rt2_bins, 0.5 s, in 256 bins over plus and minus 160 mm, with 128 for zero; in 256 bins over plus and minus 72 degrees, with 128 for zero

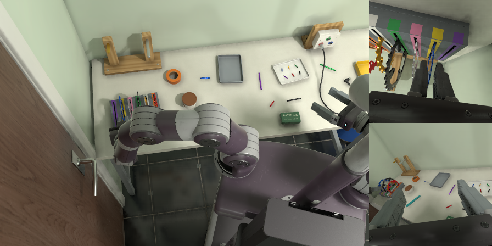R 332 -57 260, 51 83 -21, 81 -55 -22, 94. L 164 611 85, 74 35 -57, -43 90 -1, 15. Base. Camera -344 248 1365, 40 10 -91, 25 -97 0

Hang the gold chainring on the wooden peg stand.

0 128 128 128 128 128 128 0 118 123 131 128 128 128 214 128 128 128
